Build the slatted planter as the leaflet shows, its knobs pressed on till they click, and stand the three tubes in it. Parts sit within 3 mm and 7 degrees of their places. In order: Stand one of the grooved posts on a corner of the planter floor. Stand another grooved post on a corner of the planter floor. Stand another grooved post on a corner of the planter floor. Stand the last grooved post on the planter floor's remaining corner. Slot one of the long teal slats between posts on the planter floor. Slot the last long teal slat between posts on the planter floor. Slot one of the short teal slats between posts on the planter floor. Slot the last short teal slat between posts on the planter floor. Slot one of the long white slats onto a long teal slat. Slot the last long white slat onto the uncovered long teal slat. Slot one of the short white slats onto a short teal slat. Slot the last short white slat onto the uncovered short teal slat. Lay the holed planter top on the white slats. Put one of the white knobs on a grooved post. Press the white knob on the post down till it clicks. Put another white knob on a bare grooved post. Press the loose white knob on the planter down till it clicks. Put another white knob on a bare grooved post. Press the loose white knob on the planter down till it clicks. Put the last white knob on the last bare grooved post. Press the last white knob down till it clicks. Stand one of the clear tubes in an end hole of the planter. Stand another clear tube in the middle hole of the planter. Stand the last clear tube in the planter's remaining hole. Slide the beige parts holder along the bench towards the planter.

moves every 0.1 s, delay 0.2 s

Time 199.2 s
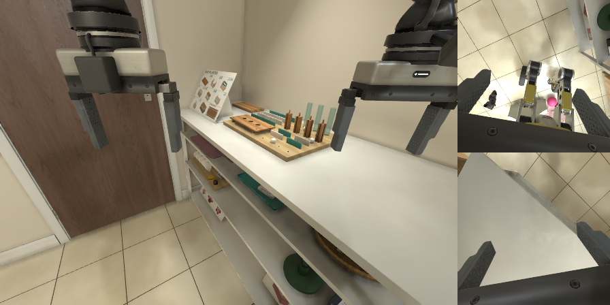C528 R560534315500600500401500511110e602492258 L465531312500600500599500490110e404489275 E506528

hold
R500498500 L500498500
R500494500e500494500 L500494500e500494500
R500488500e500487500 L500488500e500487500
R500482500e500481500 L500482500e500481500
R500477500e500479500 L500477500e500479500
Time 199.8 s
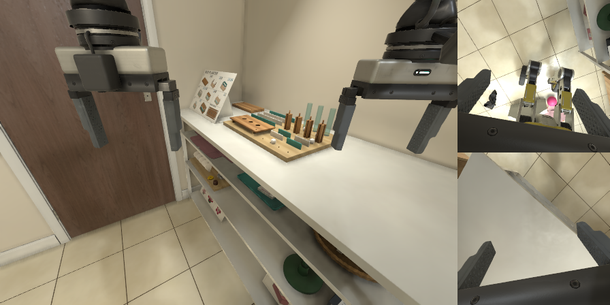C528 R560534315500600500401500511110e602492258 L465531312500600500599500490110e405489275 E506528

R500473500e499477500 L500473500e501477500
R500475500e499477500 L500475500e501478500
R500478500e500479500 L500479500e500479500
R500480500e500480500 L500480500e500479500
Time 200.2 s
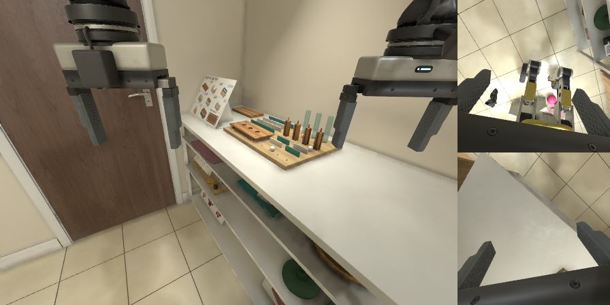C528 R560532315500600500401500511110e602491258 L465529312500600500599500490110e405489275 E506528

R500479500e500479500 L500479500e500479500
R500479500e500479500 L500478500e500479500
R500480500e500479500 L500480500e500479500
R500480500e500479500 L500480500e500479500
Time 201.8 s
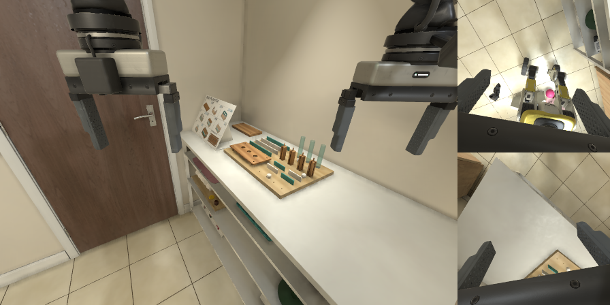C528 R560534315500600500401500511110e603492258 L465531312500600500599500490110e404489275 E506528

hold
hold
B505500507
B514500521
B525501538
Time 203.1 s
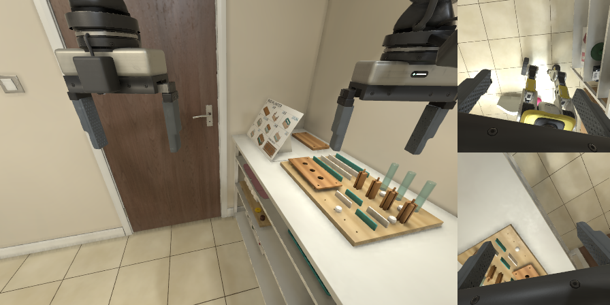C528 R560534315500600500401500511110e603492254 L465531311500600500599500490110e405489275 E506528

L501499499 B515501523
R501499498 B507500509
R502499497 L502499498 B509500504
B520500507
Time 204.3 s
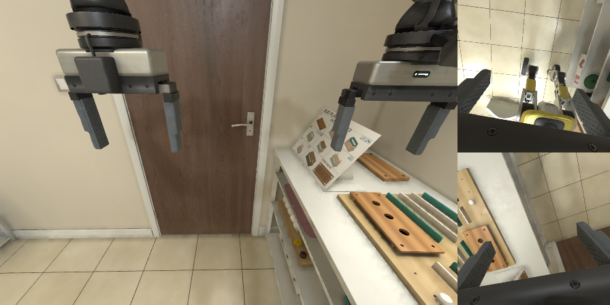C528 R560534315500600500401500511110e602492258 L465531312500600500599500490110e404489275 E506528

L499500499 B556501523
B548501520
B538501516
R500499498 L500499498 B526501511
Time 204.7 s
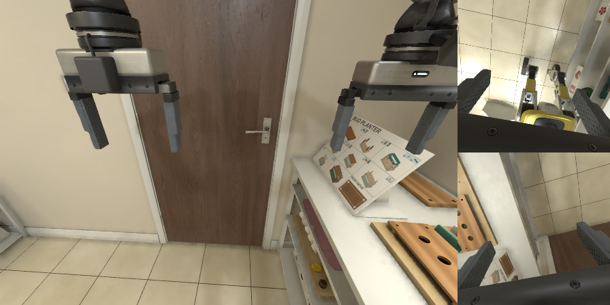C528 R560534315500600500401500511110e602492255 L465531312500600500599500490110e404489273 E506528

B514500506
hold
hold
hold
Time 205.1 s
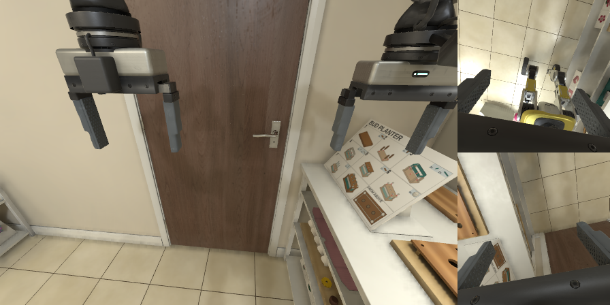C528 R560534315500600500401500511110e602492258 L465531312500600500599500490110e404489275 E506528

R500500500
hold
hold
hold
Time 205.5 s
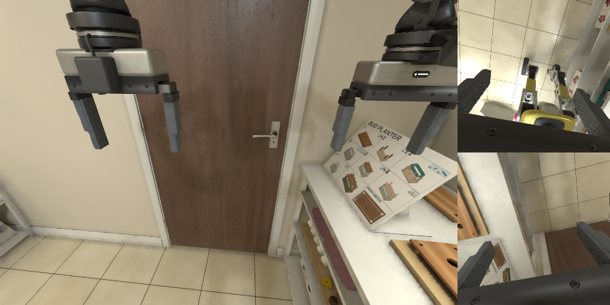C528 R560534315500600500401500511110e603492258 L465531312500600500599500490110e404489275 E506528

E498500
E485502
E460505
E428510
E396514
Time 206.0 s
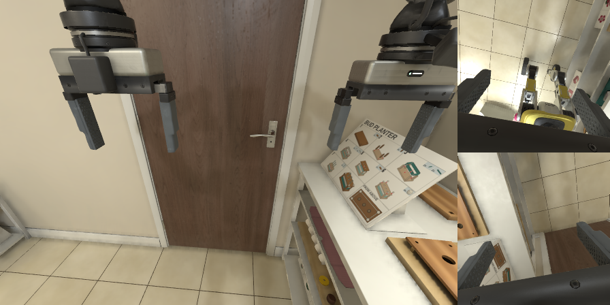C529 R552534320500600500400500502110e599492267 L458531308500600500600500499110e400489267 E500528

E370518
E352520
E344521
E347521
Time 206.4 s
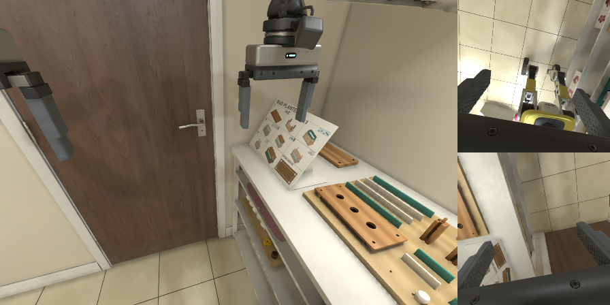C533 R496532334500600500414500450110e564490314 L421529275500600500586500551110e394487210 E469533

E360519
E382516
E413512
E448507
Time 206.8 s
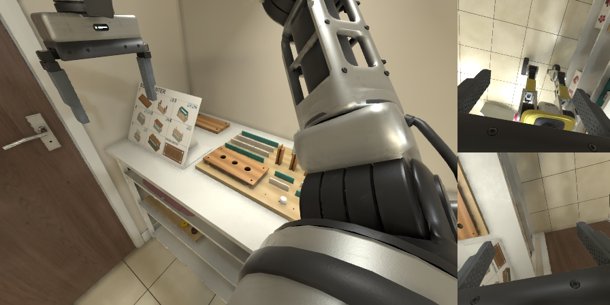C537 R441530318500600500451500413110e511488335 L408527229500600500548500587110e417486159 E439537

hold
hold
hold
hold
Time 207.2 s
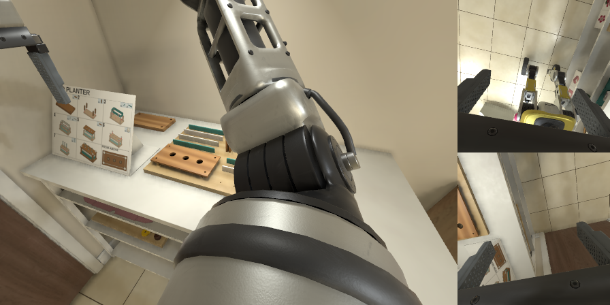C538 R426530306500600500468500405110e491488335 L409527213500600500532500595110e431485146 E428538

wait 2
R504513514499506499496
R508526528498512499491
R511534537497515499500
R513536538496516498495
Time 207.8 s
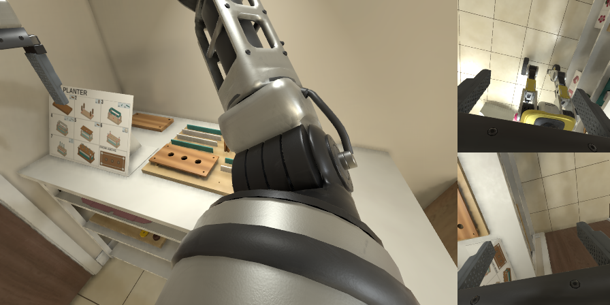C538 R428535312501600499460499408101e494491339 L409527213500600500532500595110e431485146 E428538

R513537539496516498500e521522519
R512537539497517498495e520524517
R512536539497517499500e518528516
R512537540497517498495e517533516
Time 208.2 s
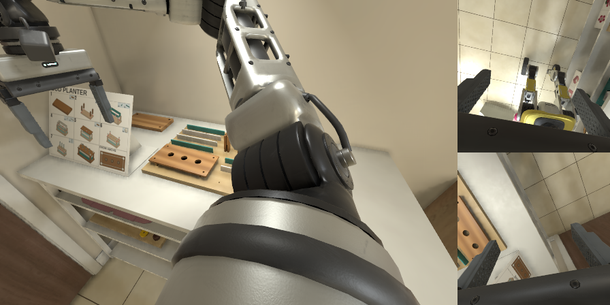C538 R432549326502600493442496419091e502502347 L409527213500600500532500595110e431485146 E428538

R513536540497516498500
R514536540497517498494
R517534540496517499500
R520532540496518498494e519528507
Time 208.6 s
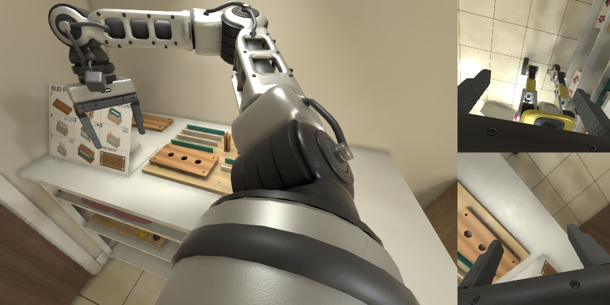C538 R438564343502599488423494436080e510514353 L409527213500600500532500595110e431485145 E428538

R523529540497518498500
R527526540497518498493
R530522539497518498500
R533520538496519498493
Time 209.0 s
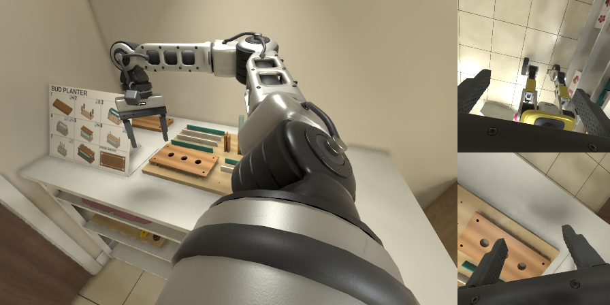C538 R447578360501598482409493459067e518524355 L409527213500600500532500595110e431485145 E428538

R536517537496518498500
R538514536497518498494
R540510535497518498500
R543507534497518498493
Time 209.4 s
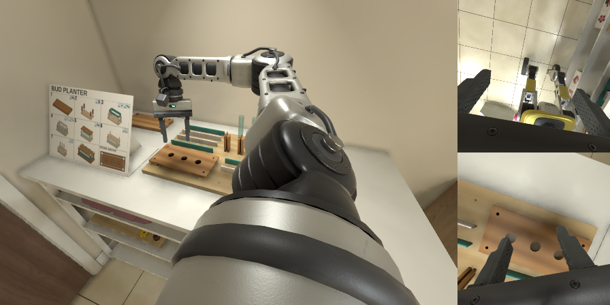C538 R462586376498597476401494485054e527530354 L409527213500600500532500595110e431485145 E428538

R544505533497517498500
R545503531497516498494
R544502530497516498500
R542503529497516498497
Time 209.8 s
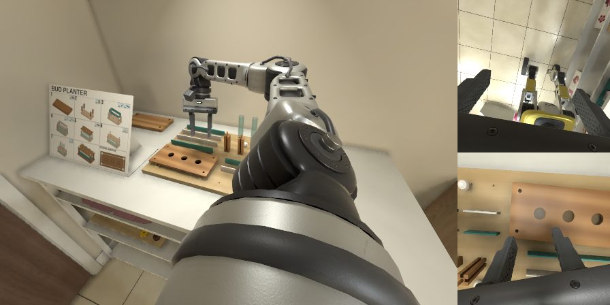C538 R480589390493596472401496512041e534533353 L409527213500600500532500595110e431485145 E428538

R533506524498512498500
R522508516499508499500
R511506508
R504502503500501500500
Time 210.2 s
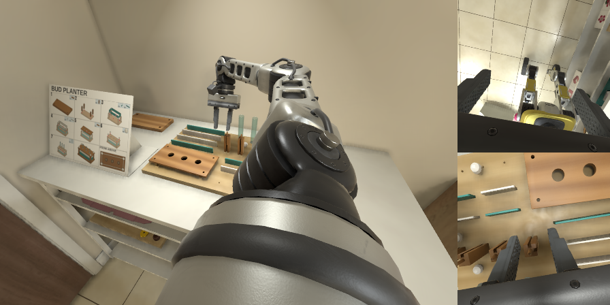C538 R496591401489595470405499532038e533533353 L409527213500600500532500595110e431485145 E428538

hold
R499500500
R499503500
R500517500
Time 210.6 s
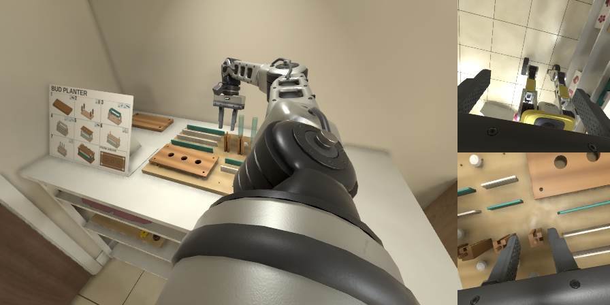C538 R498592403489595470406499533038e533533353 L409527213500600500532500595110e431485146 E428538

R501531500
R501537500500500499500
R500536500
R500532500
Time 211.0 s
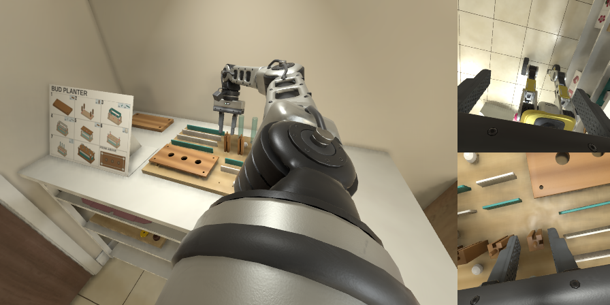C538 R498602403489595470406500533038e530534354 L409527213500600500532500595110e431485146 E428538

R500527501e487510501
R500516500
R500507500
hold
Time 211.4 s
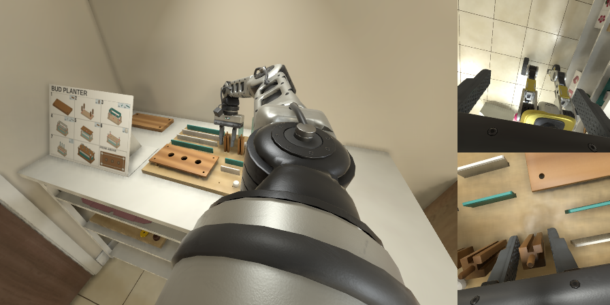C538 R499613402490595470406501533038e525536355 L409526213500600500532500595110e431485146 E428538

hold
hold
R500500500500500500462
hold
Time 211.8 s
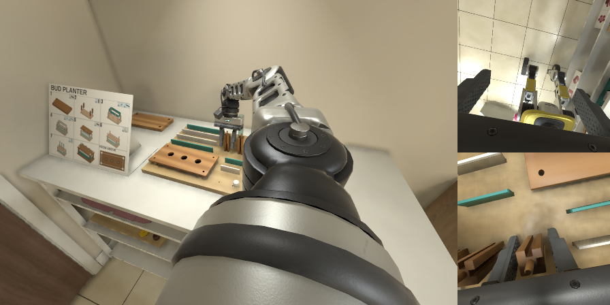C538 R498613403490595470406500533038e525536355 L409526213500600500532500595110e431485146 E428538

hold
hold
R505500497
R515500491499499500500
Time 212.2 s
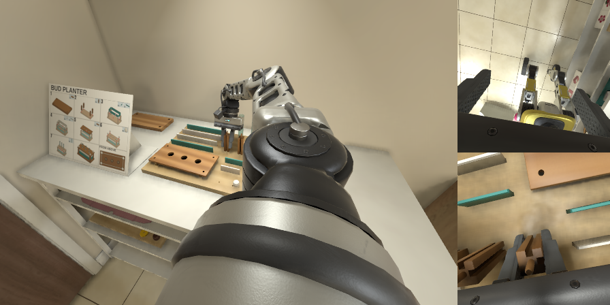C538 R498613403490595470406500533022e525536355 L409526213500600500532500595110e431485146 E428538

R524500485
R529500483
R527499484
R526499484500499499500
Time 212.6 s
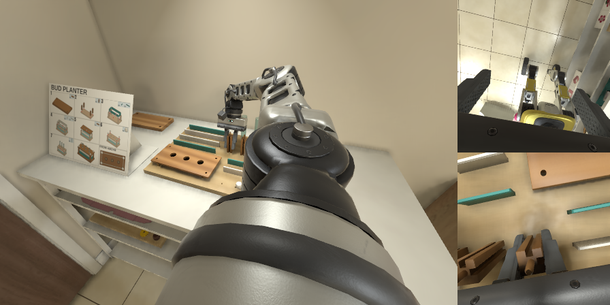C538 R506613398489595470405500533022e537536352 L409526213500600500532500595110e431485146 E428538

R526500484
R526500484
R526500484499499500500
R526500484
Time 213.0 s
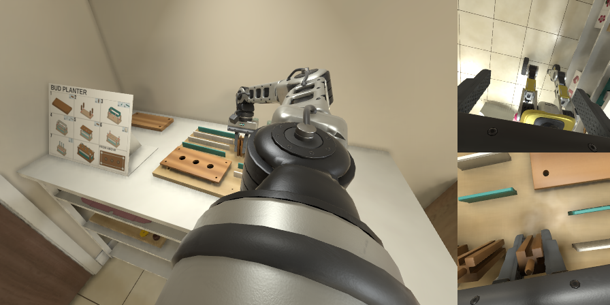C538 R516613392489595470405499532022e550536347 L409526213500600500532500595110e431485146 E428538

R527500483
R527500483499499499500
R527500484
R527500484
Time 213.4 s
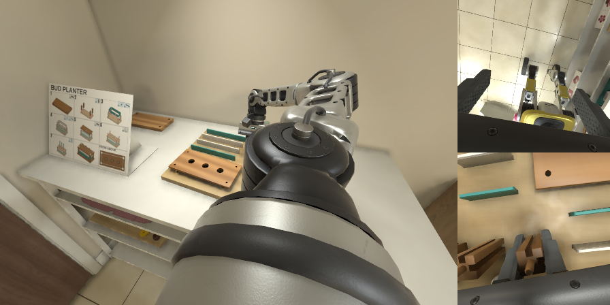C538 R526613385489595470405499531022e560535341 L409526213500600500532500595110e431485146 E428538

R526500484
R526500483499498499500
R526500483
R527500483
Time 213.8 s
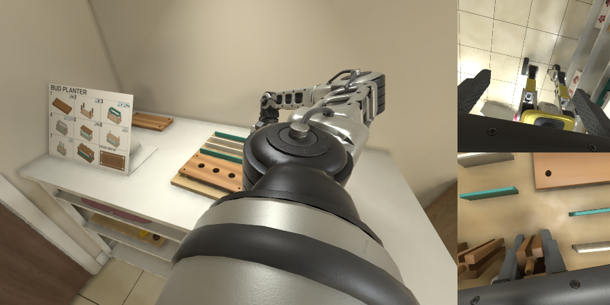C538 R535613380490595470405499531022e567533334 L409526213500600500532500595110e431485146 E428538

R527500484
R527500484
R526500484499498500500
R527500483e513498483
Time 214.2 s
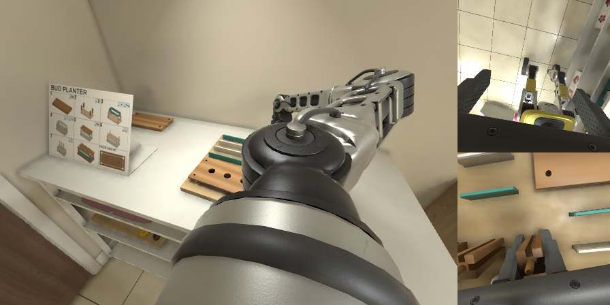C538 R546613373490595469404500530022e573531327 L409526213500600500532500595110e431485146 E428538

R527500483e513498481
R526500483e512497481
R525500484500499499500e510496484
R524500485500498499500e509498485
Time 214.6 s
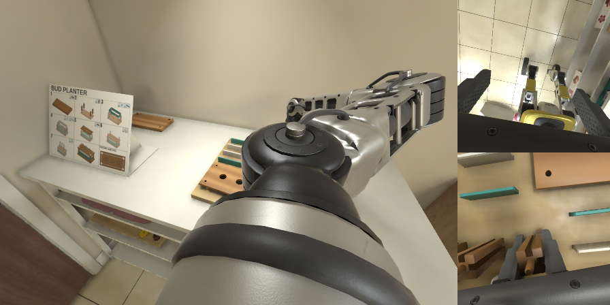C538 R556614366490595469404499529022e578531320 L409527213500600500532500595110e431485146 E428538

R519500488e506498490
hold
R504500498
hold
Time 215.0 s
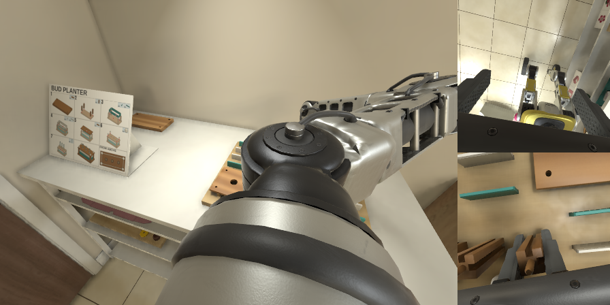C538 R563614362491595469404500528022e581530315 L409527213500600500532500595110e431485146 E428538

hold
R500500500500505500500
R499498500500509500500
R498488500500508500500
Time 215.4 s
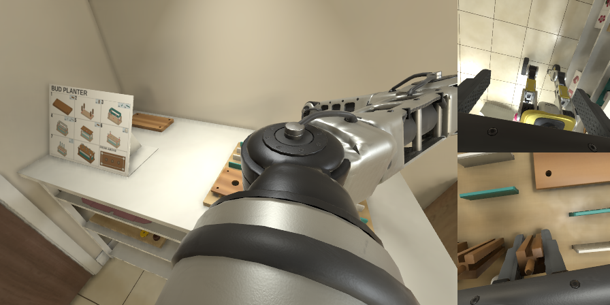C538 R563614362490595470405500530022e581530315 L409527213500600500532500595110e431485146 E428538

R496476503500505499500
R487470513500510500500
R476472524500518500500
R468483533499524500500e488502521
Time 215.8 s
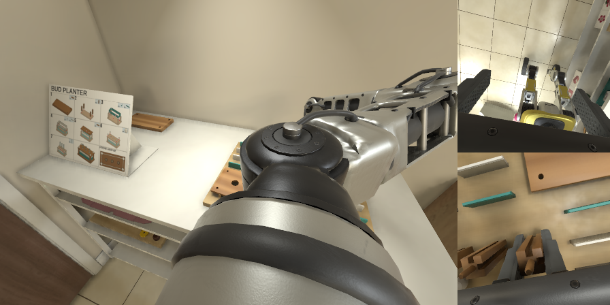C538 R560606364487595471409500542022e581526315 L409527213500600500532500595110e431485146 E428538

R464494538500527500500
R463500540500528501500
R463501540500529500500
R463501539501530500500
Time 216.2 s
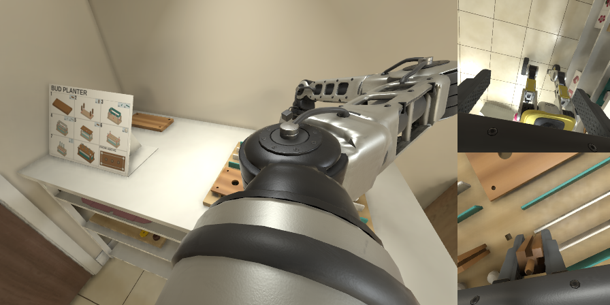C538 R548601377478595476427501569022e575527325 L409526213500600500532500595110e431485146 E428538

R463500539501529500500
R464500540501529500500
R464500541500529500500e475507523
R464500540500529500500
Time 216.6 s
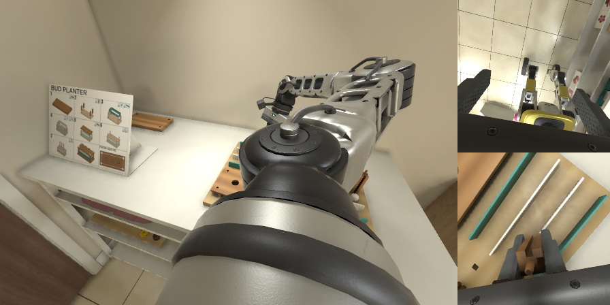C538 R531601396470595489468500595022e565528336 L409526213500600500532500595110e431485146 E428538

R465500540501529500500
R467501538501528500500
R469501536501526500500
R475500528500521500500
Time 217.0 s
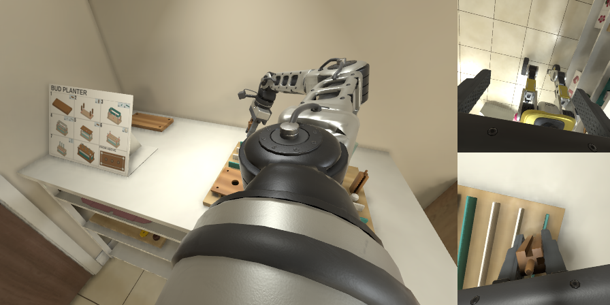C538 R516601413468595502509500600022e553531345 L409526213500600500532500595110e431485146 E428538

R483500520500515500500
R492500511501508500500
hold
hold
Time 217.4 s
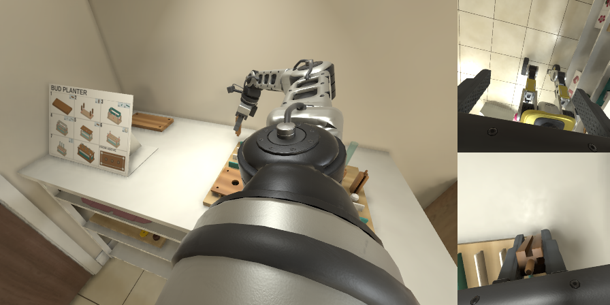C538 R508601422469595510532500595022e544532349 L409527213500600500532500595110e431485146 E428538

hold
hold
hold
B504500500
B513500500
